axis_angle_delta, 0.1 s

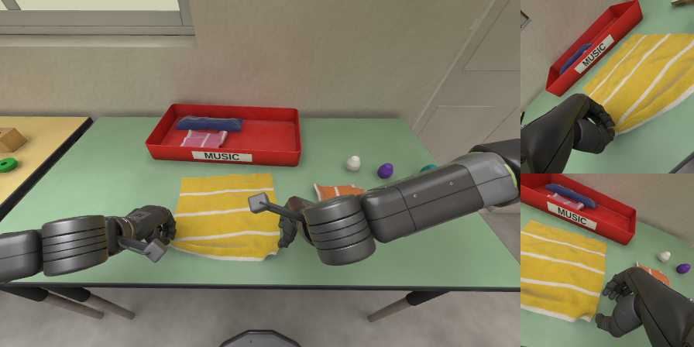R 362 -50 81, -6 27 -96, 97 -20 -12, 33, tips 15 23 124, 21 70 125, 4 71 125, -12 72 122, -28 74 109. L 369 226 35, 0 0 -100, -98 18 0, 0, tips 16 -43 122, 22 -56 125, 4 -54 124, -12 -52 122, -27 -53 109. Base. Head 0 40. Camera 138 1 516, 68 0 -73, 0 -100 0

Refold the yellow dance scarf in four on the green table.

right position: 0.0 0.0 0.4; rotation: -0.79 0.20 0.58 2.6; gripper: 3.3; thumb: 0.0 0.0 0.0; index: 0.0 0.0 0.0; middle: 0.0 0.0 0.0; ring: 0.0 0.0 0.0; little: 0.0 0.0 0.0
left position: 0.0 0.0 -0.1; rotation: -0.29 0.96 -0.02 0.1; thumb: 0.1 -0.8 -0.3; index: -0.1 0.7 -0.2; middle: 0.0 0.0 -0.1; ring: 0.0 0.0 0.0; little: 0.0 0.0 0.0
base: 0.0 0.0 0.0
